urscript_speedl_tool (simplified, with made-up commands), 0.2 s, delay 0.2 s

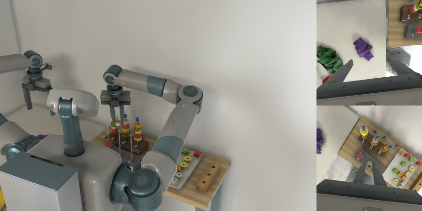R -179 874 1410, 1 99 17, 100 0 -4, 26. L -556 861 1492, 0 100 0, 92 0 -40, 128. Base. Camera 1090, 0 49 87, 100 -1 0

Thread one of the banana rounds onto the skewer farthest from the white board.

right: speedl(in_tool([0.020, -0.049, 0.007, 0.00, 0.00, 0.00]), a=5)
right: rq_move(207)
left: speedl(in_tool([0.000, 0.000, 0.000, 0.00, 0.00, 0.00]), a=5)
left: rq_move(0)
set_base([0.000, 0.000, 0.00])
